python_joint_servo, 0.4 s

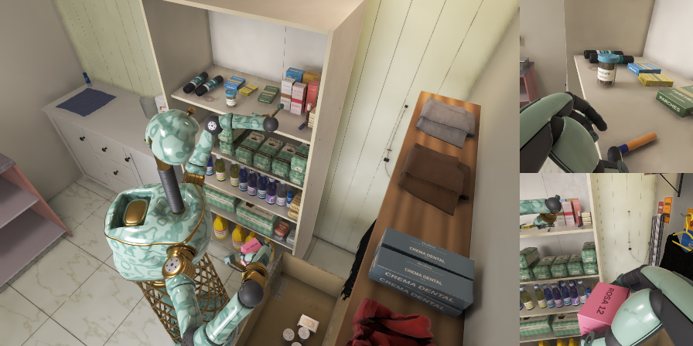R joints 110 72 117 96 -36 -88 29, 294 -170 1314, -43 62 -65, 82 57 0, 44, tips 12 11 105, 17 67 105, 3 67 105. L joints 159 31 18 78 89 111 -11, 357 452 1316, 35 68 -64, 89 -45 0, 14, tips 14 -21 91, 14 -58 91, 5 -37 62. Torso joints 791. Camera 299 -619 2098, 3 69 -72, 100 -4 1
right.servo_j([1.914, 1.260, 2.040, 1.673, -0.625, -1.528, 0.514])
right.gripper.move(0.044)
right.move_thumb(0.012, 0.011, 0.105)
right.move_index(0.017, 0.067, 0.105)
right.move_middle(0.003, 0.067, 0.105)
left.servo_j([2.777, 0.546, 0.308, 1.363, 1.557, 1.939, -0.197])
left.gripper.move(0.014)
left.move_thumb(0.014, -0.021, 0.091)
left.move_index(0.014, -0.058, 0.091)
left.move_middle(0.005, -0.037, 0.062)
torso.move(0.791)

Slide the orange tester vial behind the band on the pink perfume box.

right.servo_j([1.916, 1.258, 2.041, 1.671, -0.625, -1.530, 0.516])
right.gripper.move(0.029)
right.move_thumb(0.015, 0.036, 0.100)
right.move_index(0.017, 0.051, 0.102)
right.move_middle(0.004, 0.059, 0.103)
left.servo_j([2.759, 0.504, 0.168, 1.362, 1.632, 1.800, -0.175])
left.move_thumb(0.015, -0.021, 0.090)
left.move_middle(0.005, -0.037, 0.063)
